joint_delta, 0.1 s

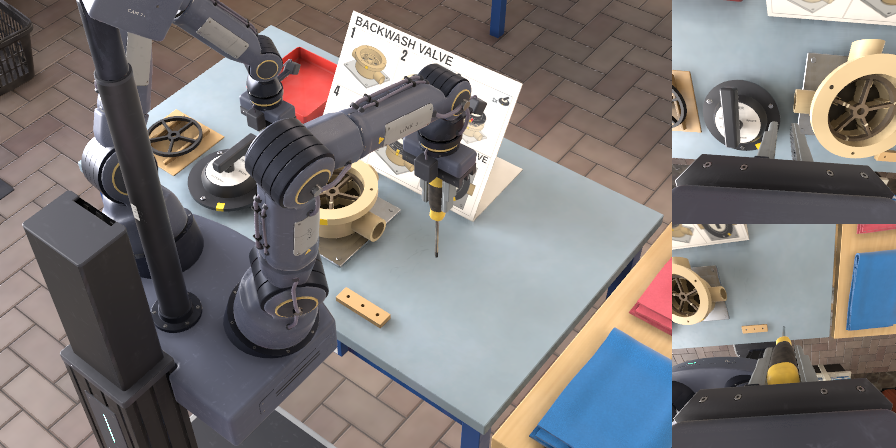R joints 35 -10 28 110 -16 77 -4, 315 -305 345, -1 0 -100, 0 -100 0, 29. L joints -14 30 -7 117 -26 39 29, 396 166 141, 0 0 -100, -1 -100 0, 18. Torso joints 566. Base. Camera -645 -980 1540, 50 47 -73, 65 -76 -5

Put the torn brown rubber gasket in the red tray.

R500499499500501501499471 L445550516448517521554500 B500500500
